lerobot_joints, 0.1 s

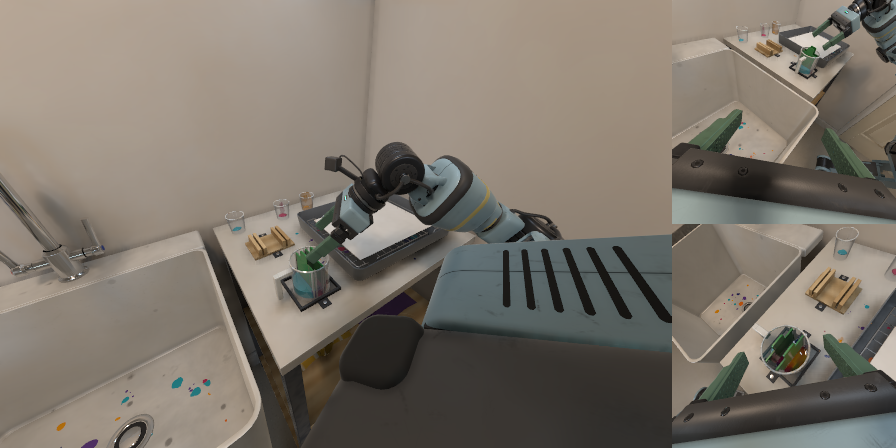R joints 6 73 52 135 -89 76 7, 421 -377 137, 60 32 -73, 47 -88 0, 104. L joints 76 30 -17 126 -90 86 -11, 448 86 165, 14 -86 -50, -99 -17 1, 110. Torso joints 333. Base. Head -58 32. Camera 186 -76 406, 46 -72 -52, -84 -54 0
{"right_j1.pos": 6.1, "right_j2.pos": 73.1, "right_j3.pos": 51.9, "right_j4.pos": 135.2, "right_j5.pos": -88.7, "right_j6.pos": 75.7, "right_j7.pos": 7.4, "right_grip.pos": 94, "left_j1.pos": 76.0, "left_j2.pos": 30.0, "left_j3.pos": -17.4, "left_j4.pos": 125.5, "left_j5.pos": -90.2, "left_j6.pos": 86.3, "left_j7.pos": -11.5, "left_grip.pos": 100, "t1.pos": 333.4, "forward.pos": 0.0, "left.pos": 0.0, "turn_left.pos": 0.0, "pan.pos": -57.6, "tilt.pos": 31.6}

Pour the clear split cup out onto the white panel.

{"right_j1.pos": 4.9, "right_j2.pos": 71.0, "right_j3.pos": 50.4, "right_j4.pos": 136.6, "right_j5.pos": -90.6, "right_j6.pos": 74.6, "right_j7.pos": 6.4, "right_grip.pos": 94, "left_j1.pos": 76.0, "left_j2.pos": 30.0, "left_j3.pos": -17.4, "left_j4.pos": 125.5, "left_j5.pos": -90.3, "left_j6.pos": 86.3, "left_j7.pos": -11.5, "left_grip.pos": 100, "t1.pos": 333.4, "forward.pos": 0.0, "left.pos": 0.0, "turn_left.pos": 0.0, "pan.pos": -57.4, "tilt.pos": 31.7}
